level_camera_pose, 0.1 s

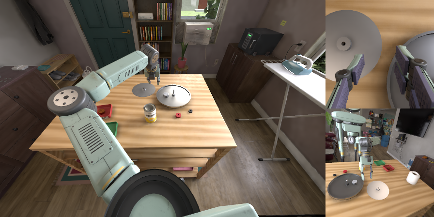R -61 417 649, 0 88 47, 100 0 1, 46. Base. Camera 521, 0 73 69, 100 0 0
R485604412500588547600500501046 B500500500

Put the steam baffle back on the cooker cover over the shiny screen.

R473606419498590544600500504046
